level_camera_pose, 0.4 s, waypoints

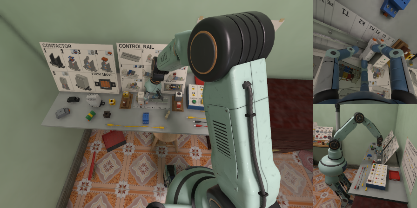R -43 620 423, -25 97 1, -97 -25 6, 39, tips 0 -26 145, 25 13 146, -25 13 146. Base. Camera 672, 0 86 51, 100 0 0
R489655356475597501403475506039t500500500i500500500m500500500 B500500500

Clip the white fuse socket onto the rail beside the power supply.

R489656356474597501404474506024i496499499m504499499
